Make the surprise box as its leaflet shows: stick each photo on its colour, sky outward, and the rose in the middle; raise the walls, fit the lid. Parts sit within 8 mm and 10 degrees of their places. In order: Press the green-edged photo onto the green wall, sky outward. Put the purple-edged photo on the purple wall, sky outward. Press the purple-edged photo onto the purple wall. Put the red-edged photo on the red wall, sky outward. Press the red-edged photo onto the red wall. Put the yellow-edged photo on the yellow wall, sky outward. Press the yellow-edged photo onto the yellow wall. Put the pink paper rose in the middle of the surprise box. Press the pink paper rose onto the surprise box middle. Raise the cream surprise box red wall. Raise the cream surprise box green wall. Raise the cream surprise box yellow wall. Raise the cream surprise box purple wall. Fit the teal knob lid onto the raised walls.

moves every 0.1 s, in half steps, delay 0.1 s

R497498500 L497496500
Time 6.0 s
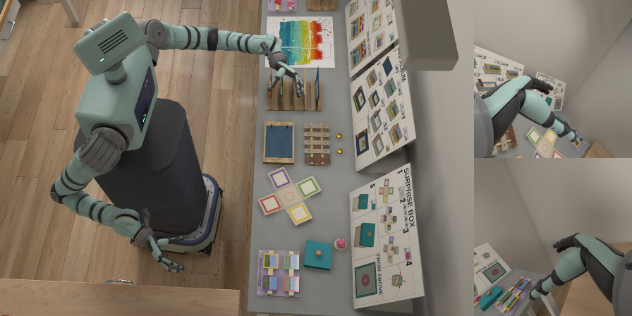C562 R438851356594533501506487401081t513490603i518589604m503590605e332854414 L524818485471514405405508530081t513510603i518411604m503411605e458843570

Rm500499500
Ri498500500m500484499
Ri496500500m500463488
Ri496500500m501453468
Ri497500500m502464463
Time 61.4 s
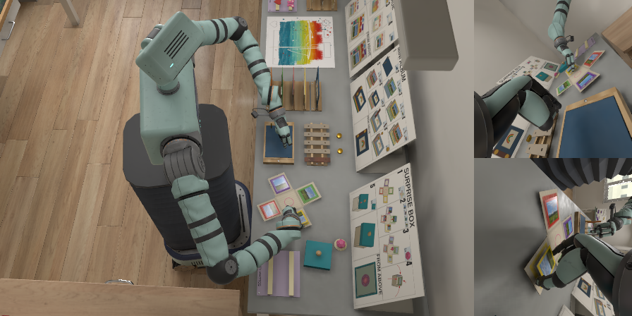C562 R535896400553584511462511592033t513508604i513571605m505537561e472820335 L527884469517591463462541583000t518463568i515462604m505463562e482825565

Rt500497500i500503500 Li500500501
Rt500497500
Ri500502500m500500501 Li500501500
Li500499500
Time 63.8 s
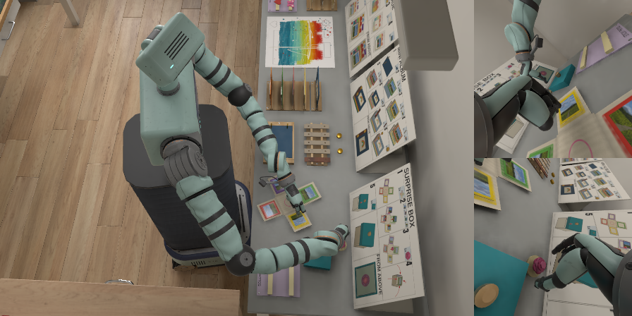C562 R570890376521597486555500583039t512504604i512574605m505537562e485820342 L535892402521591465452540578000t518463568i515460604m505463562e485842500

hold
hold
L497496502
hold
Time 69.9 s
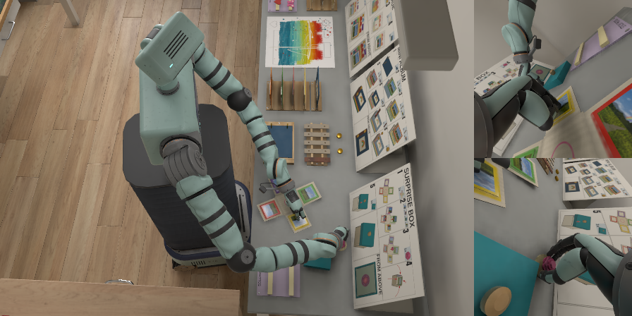C562 R570896376521597486555500583028t513519605i520559606m505560606e486824344 L535898401521591465452541577000t518463568i514460605m505463562e485840495

L499494503
L498486505i500503499e510494510
R498494501 L498472513i500501500e522490527
R497488504 L496464525i500499500e530488545
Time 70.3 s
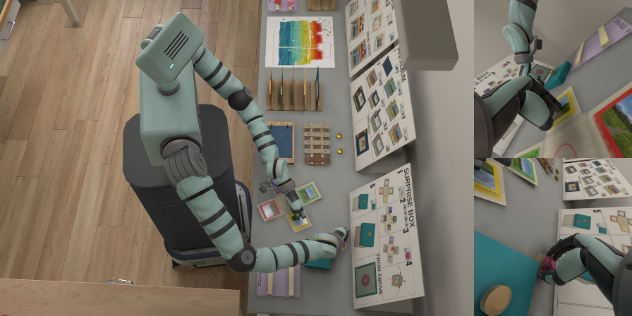C562 R570896376521597486555500583028t513518604i520559605m505560605e486824344 L535897401521591465452541577000t518463568i515461604m505463562e486840496

R493480508 L490466556500504500500i500498501e531492576
R487472514500496500500 L488470585500506500500e527492602
R467466532500490500500 L485478605498506501500e520490613
R448464550502486499500 L485484612498506501500e508488617
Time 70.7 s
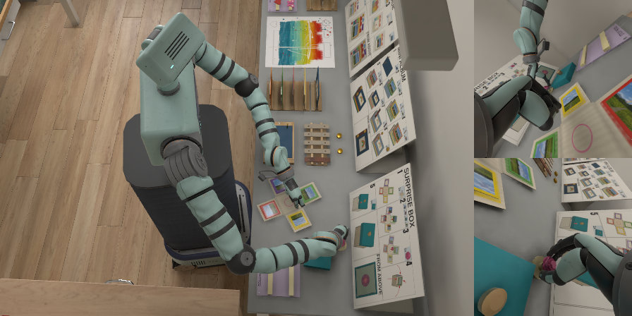C562 R569892378522597486553500585028t513518604i520559605m505560605e484820341 L534890415521591465454541579000t518463568i515460604m505463562e492838519

R430470567502480499500 L485486616500508500500e500482615
R418476578502476499500 L485486616500508500500
R410486585503474501500 L485486616501508502500
R409496587503472501500 L485486616501508502500
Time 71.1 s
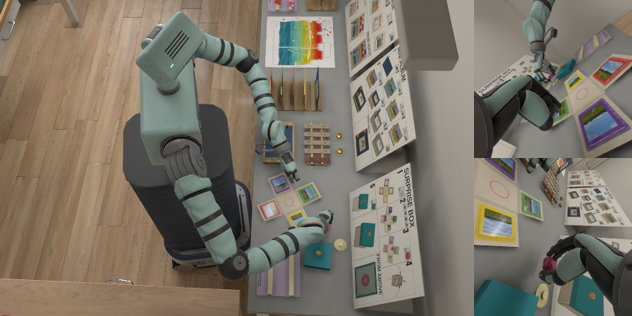C562 R553887393525596490540499592028t513518604i520559605m505560605e478818337 L530887440520591464457541581000t518463568i515460605m505463562e490833544

R411506586503472501500 L487484613498508501500
R413516583503474501500 L488484605498506501500
R423524575503478501500 L490486581500504500500
R438530562503480501500e498532517 L493490552500504500500
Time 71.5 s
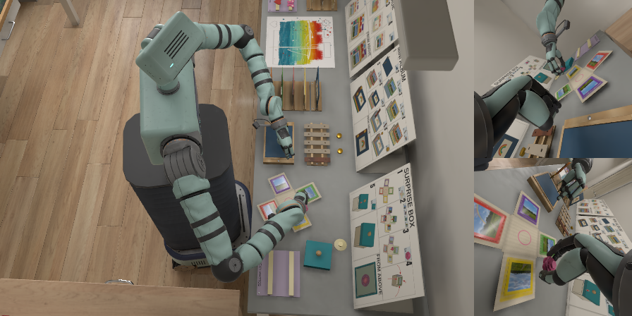C562 R537889409526596496523498597028t513518604i520559605m505560605e475821337 L528885461518591463461541582000t518463568i515460605m505463562e487826559

R460534539500486500500e502524515 L496496525
R478530519500494500500
R491520508
R497510502
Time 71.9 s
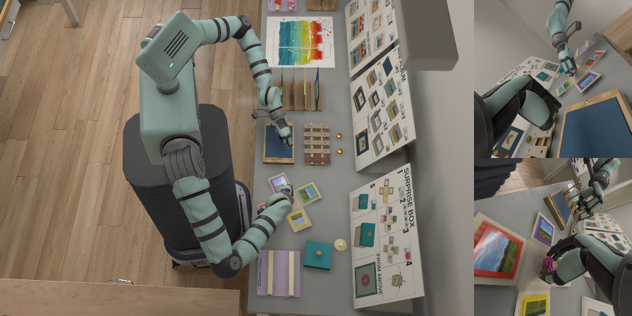C562 R527896418526596499513497599028t513518604i520559605m505560605e474827341 L527884468517591462462541583000t518463568i515460605m505463562e486822564

L497496502
hold
hold
hold
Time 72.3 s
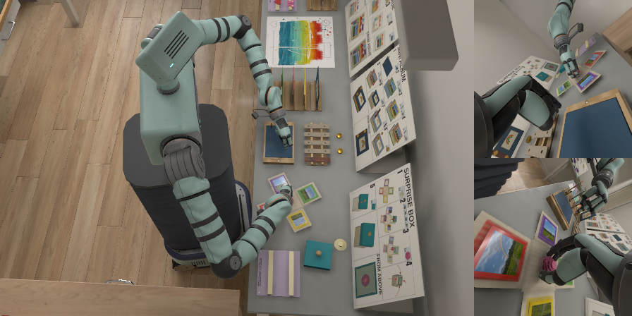C562 R527897418526597499513497599028t513518604i520559605m505560605e474828341 L527884468517591463462541583000t518463568i515460605m505463562e486821564

Rt500501500
Rt500499500
Ri500501500m500501500
Rt500498500i500502500m500502500
Rt500498500i500503500m500503500
Rt500496500i500505500m500504500
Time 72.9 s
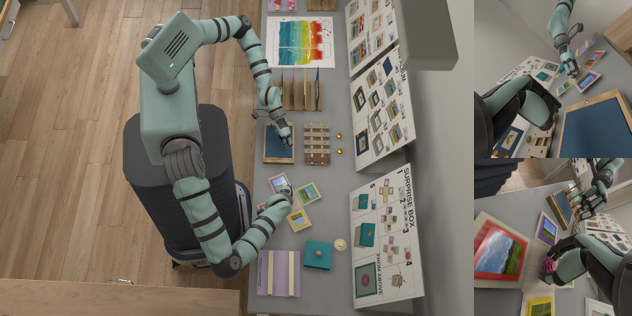C562 R527897418526597499513497599031t513517604i520560605m505561605e474828341 L527884468517591463462541583000t518463568i515460605m505463562e486821564

Ri500505500m500504500
hold
hold
hold
R497494499
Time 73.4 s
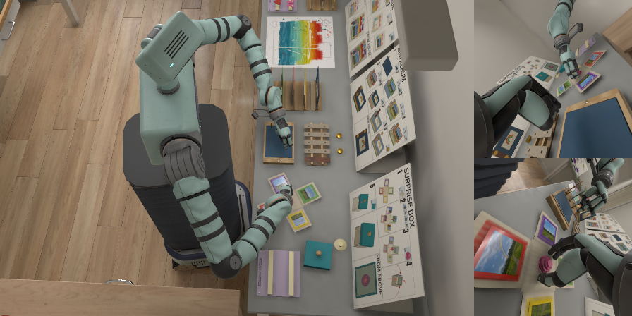C562 R527897418526597499513497599039t513513604i520565605m506565605e474828341 L527884468517591463462541583000t518463568i515460605m505463562e486821564

R497488499
R491474496502502499500
R477460492507506496500
R453458481514512492500 L499498489500498500500
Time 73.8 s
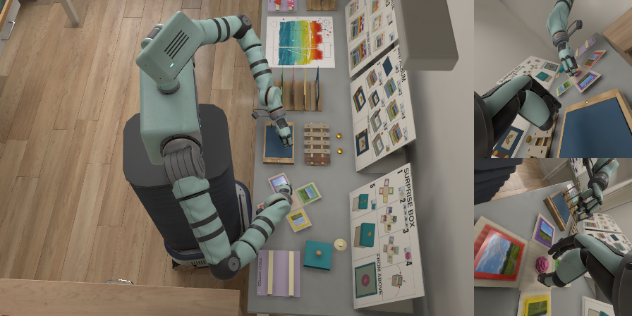C562 R526894417527596500514496599039t513513604i520565605m506565605e473827340 L527884468517591463462541583000t518463568i515460605m505463562e486821564

R426462470522520490500 L498500471500494500500
R410476466527524487500e348500475 L497502442500490500500
R403496462527526483500e326508496 L496506411500484500500
R418510464522524483500e355498508 L498506389500478500500
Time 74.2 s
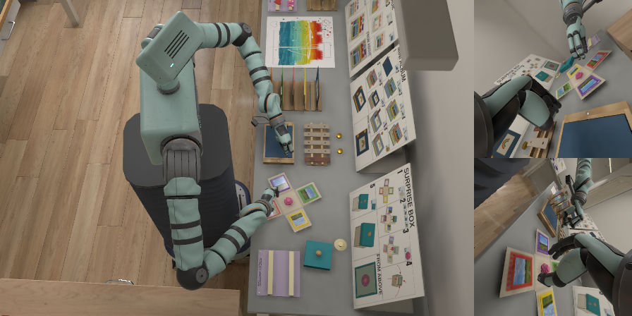C562 R510887411535593512528478593039t513513604i520565605m505566605e451825333 L527885458519591464457541581000t518463568i515460605m505463562e486827559

R441512473516518487500 L500508381502476499500e481582389
R467510486510510492500 L500508381501476497500e476572378
R486504496 L501508383499476498500
L499506400499480498500
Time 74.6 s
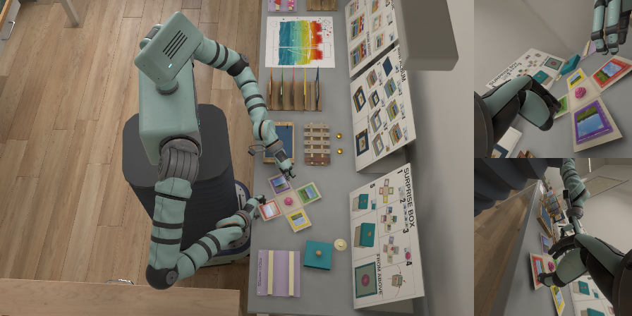C562 R500889407544588517536466587039t513513604i520565605m505566605e430823333 L528887433524591468444541573000t518463568i515460605m505463562e483844537

R498498501 L498502430499486498500
L496498461499492498500
L497496486
hold
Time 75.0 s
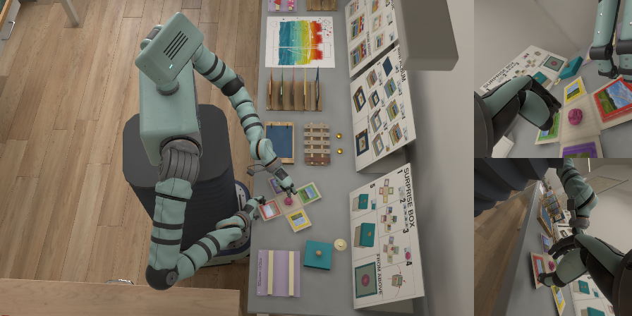C562 R500890406544588517536466587039t513513604i520565605m505566605e429823333 L528888419527591470438541567000t518463568i515460605m505463562e478850518

hold
hold
hold
Rt500503500i500498500m500498500 L496504500
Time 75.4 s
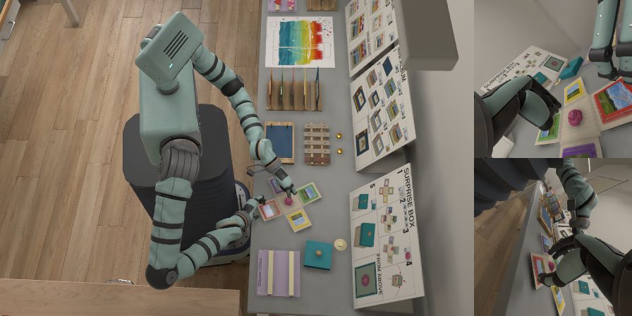C562 R500890406544588517536466587039t513513604i520565605m505566605e429822333 L528888419527591469438541567000t518463568i515460605m505463562e477851518

Rt500504500i500496500m500496500 L494510501
L495516503
Rt501510499i499496500m500496500 L495522503
Rt500501500i500499500m500499500 L497520502
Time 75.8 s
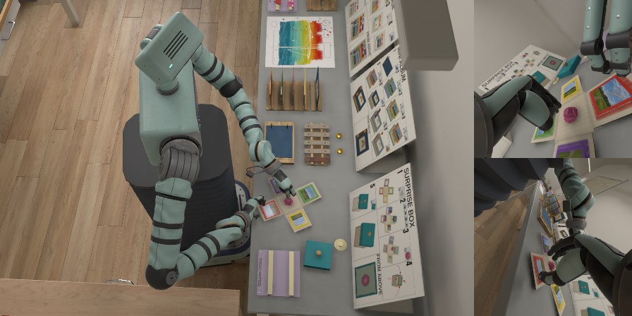C562 R500890406544588517536466587032t513517604i520562605m505562605e429822333 L527892419528591470438541567000t518463568i515460605m505463562e476851517

Rt501510498i499495499m500495499 L498516501
Rt499497501i500500501m500500501 L498508501
Ri500501501 L498504501
Rm500502501 L499502503
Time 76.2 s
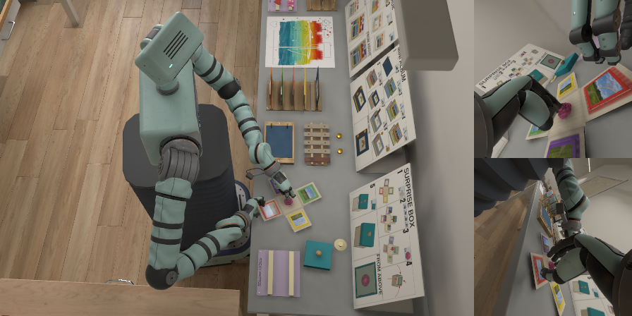C562 R500890406544588517536466587025t513522604i519559605m505559605e429822333 L527895419528591469439541567000t518463568i515460605m505463562e474852516

hold
R501498502t500499500
Li499501500
hold
hold
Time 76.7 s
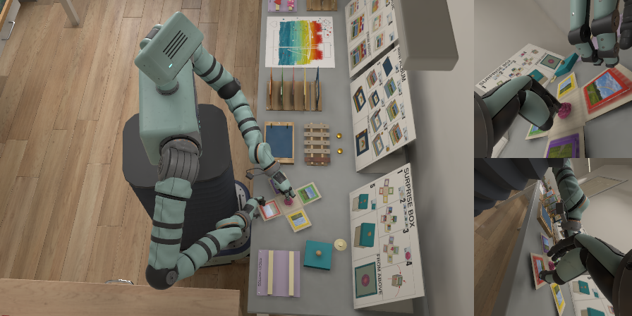C562 R500890406544588517536466587030t513518605i520561606m505561605e429823333 L527895419528591469439541567000t518463568i514459605m505463562e474852516

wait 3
R501498502 L501492502i500502499
L499484503
L497476511i500501500
L492476523
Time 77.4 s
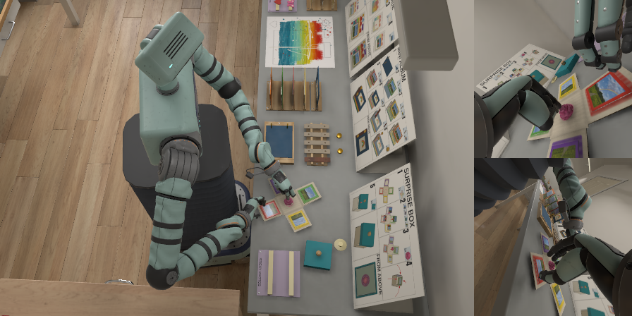C562 R500890406544588517536466587030t513518605i520561606m505561605e430823333 L527893419527591470438541567000t518463568i515461604m505463562e475852517

L484490541e497502543
L477508557i500499500
R497498504 L477518557
R499502503 L482520546
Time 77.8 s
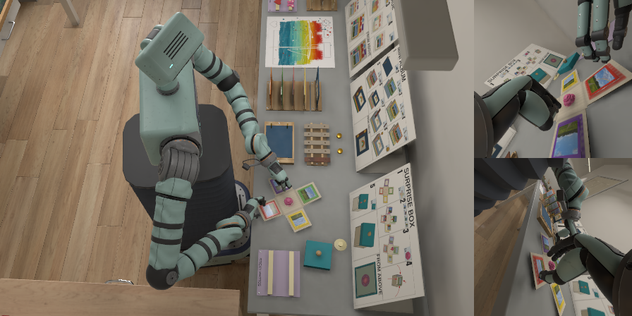C562 R500890407544588517536466587030t513518605i520561606m505561605e430823333 L523893429528591470438541567000t518463568i515461604m505463562e473853526

R500512500 L490524526i500501500
R500520500 L496524509
R504522503 L499518503i500501500
R506520503 L501510502i500499500
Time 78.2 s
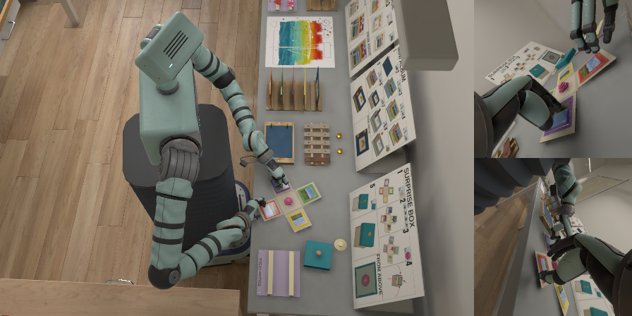C562 R501894407544588517536466587030t513518605i520561606m505561605e432825334 L521898433528591469438541567000t518463568i515461604m505463562e468855530

R507510505
R508502507
R509498504
R506494503
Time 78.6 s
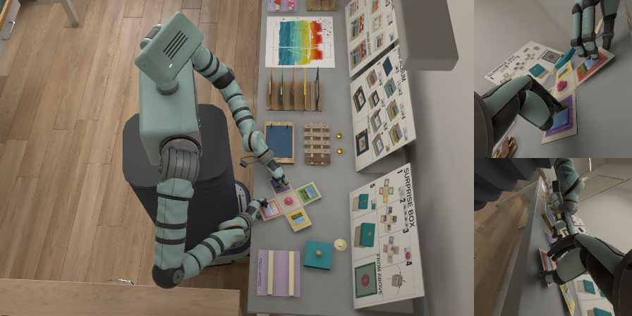C562 R502896407544588517536466587031t513518605i520561606m505561605e433826335 L521898433528591469439541567000t518463568i515461604m505463562e468855530

R506486503
R505478504 Li499498501
R506472506
R510468506t499502500
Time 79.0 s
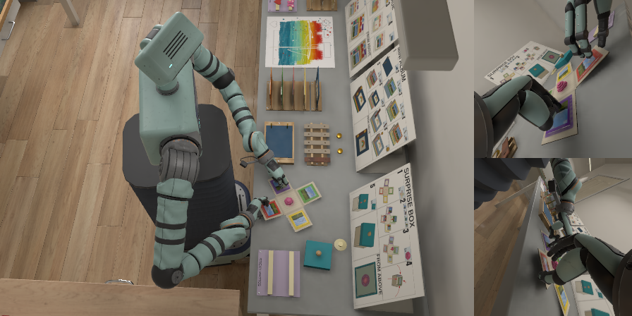C562 R503893408544588517536466587032t513516605i520561606m505561605e433826335 L521898433528591469439541567000t518463568i515461604m505463562e468855530

R513468507 Li500498501
R517470509t499503500
R520470512t499503499
R525470511t499503499e509510504
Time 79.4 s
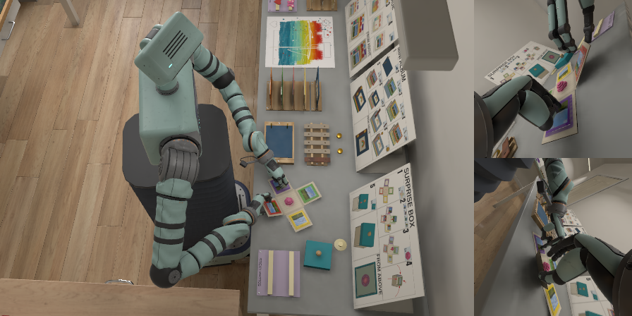C562 R507886409544588517536466587031t513517605i520561606m505561605e432827336 L521898433528591469439541567000t518463568i515460605m505463562e468855530

R530472513e516512505
R537476516e525520509
R548480521e535526513 Li499499500
R555488524e544532517
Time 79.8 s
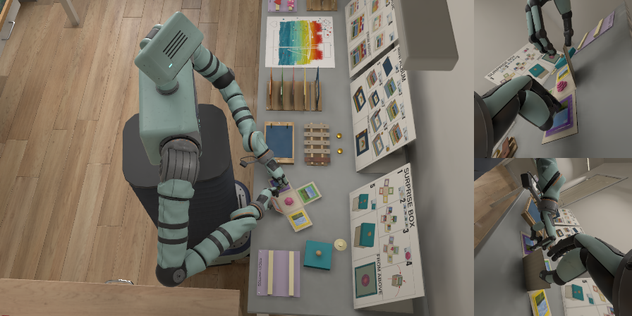C562 R514881412544588517536466587029t512519604i520561606m505561605e435830337 L521898433528591469439541567000t518463568i515460605m505463562e468855530

R558498525e550532520
R555508524e551530522 L501504502i499497501
R548514521t500499501e544526521 Li499497501
R539518517e536522519
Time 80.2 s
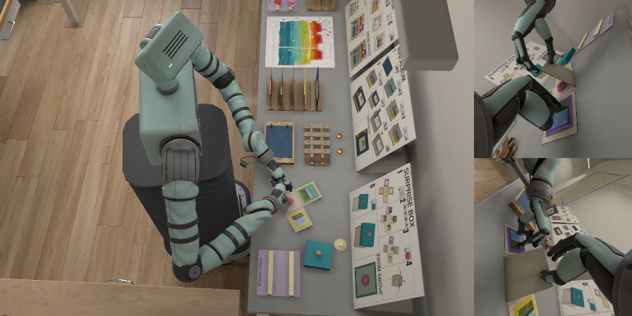C562 R526882417544588517536466587029t512519604i520561606m505561605e446837341 L521898433528591469439541567000t518463568i514459605m505463562e468855530

R527514512e526514513 Li500499500
R513506507t500499500e513506507
R495494498e495498498 Li499498501
R476484490e475490489 Li499497501
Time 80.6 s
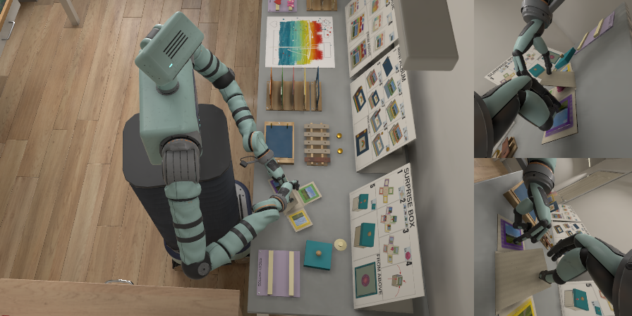C562 R531885419544588517536466587030t512518605i520561606m505561605e452840344 L521898433528591469439542567000t518463568i514459605m505463562e468855530

R454478482e458478478
R436476476e443466472 Li499499500
R430476473e436458472
R435478474500502500500e439460477
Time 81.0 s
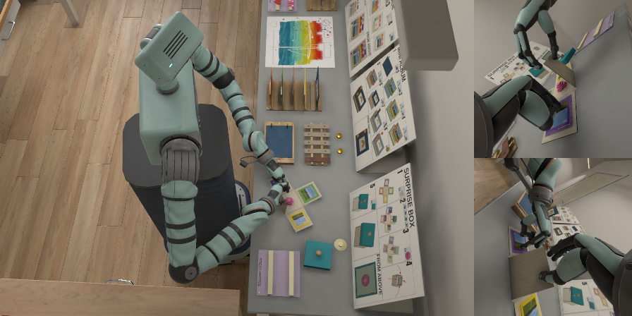C562 R520881415544588517536466587031t512518605i520561606m505561605e443835340 L521898433528591469439541567000t518463568i514458605m505463562e468855530

R464480488498508508500 Li499498501
R501482502493518520500e479540532
R545492516489532538500e532580562 Li500503499
R578500530489542550500e616568552
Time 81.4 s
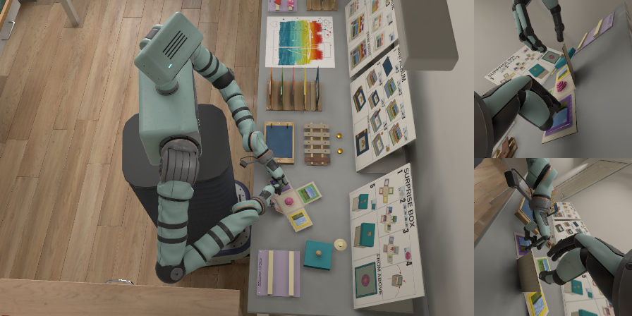C562 R515877412535593510547473584031t512517605i520561606m505561605e434835340 L521898433528591469439541567000t518463568i514458605m505463562e468855530

R591498536492546555500e691496506
R596494529493550557500 Li500502499
R598500523497550557500e642510565
R593508531504550557500e612528593
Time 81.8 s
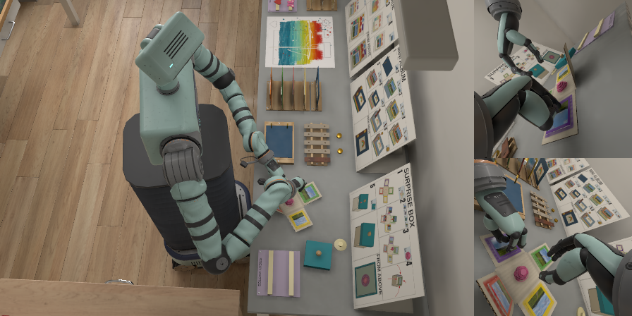C562 R534878418496600499579504561031t512518605i520561606m505561606e466840348 L522898433528591469439542567000t518463568i514460604m505463562e468855530

R589524533511548556500e592524602 Li500499500
R583540529512546550500e575518600
R563542522510536538500e552508581 Li501504499
R539534513509524525500e532502553 Li501504498
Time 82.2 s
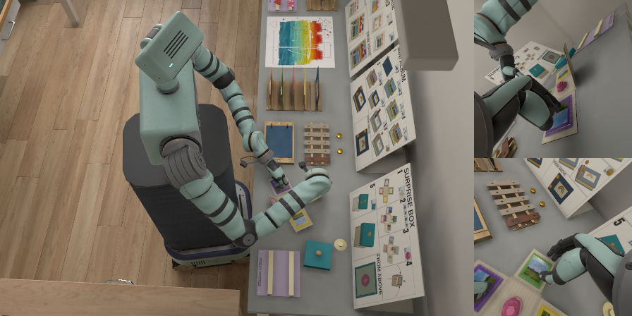C562 R553886426455588516587538531031t512518605i520561606m505561606e490845373 L521898433528591469439542567000t518463568i514458605m505463562e468855530

R521518504504512511500e516500528 Li501505498
R504508500501504502500 Li500502499
Li501506498
Li501507497
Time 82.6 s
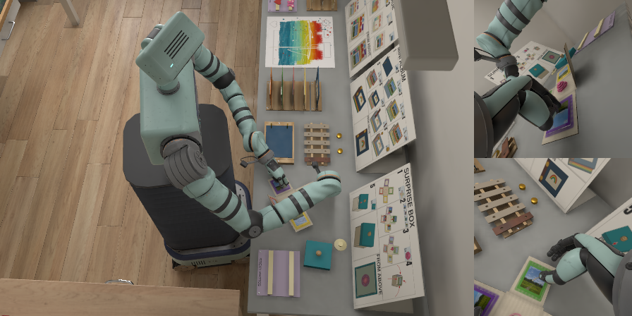C562 R556889427451585521586543527031t512518605i520561606m505561605e492845377 L521898433528591469439542567000t518463568i515459604m505463562e468855530

Li501508497
Li500506498
Li501506497
Li501508496
Li502509496
Li501507497
L497504504i502510495
Li501509496
R497498499 Li502509496
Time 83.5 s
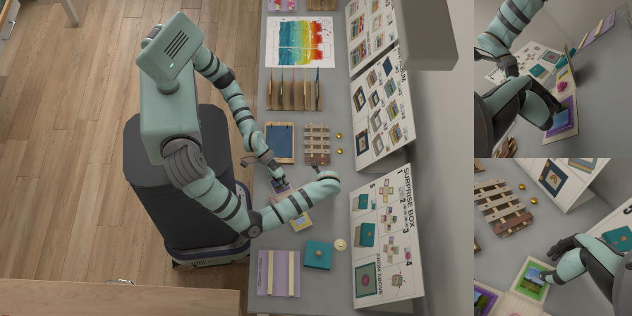C562 R556889427452585521586542527031t512518605i520561606m505561605e492845376 L522898433528591469439542567000t518463568i515463603m505463562e468855530

R498504501500494500500 Li502509496
R499512503500490500500 Li502510495
R497520504500488500500
R495524503500490500500
